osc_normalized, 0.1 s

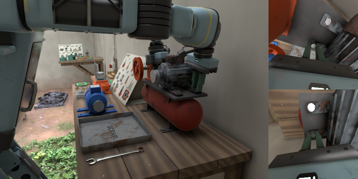R 650 -101 189, 0 17 -99, -15 97 17, 17. L 576 75 188, 0 -17 -99, 23 -96 17, 17. Base. Camera 185 -695 378, 32 91 -26, 94 -34 -2

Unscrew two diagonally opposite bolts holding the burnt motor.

[0.000, 0.000, 0.000, -0.002, -0.002, 0.011, 0.54, 0.000, 0.000, 0.000, 0.000, 0.000, 0.000, 0.54, 0.000, 0.000, 0.000]
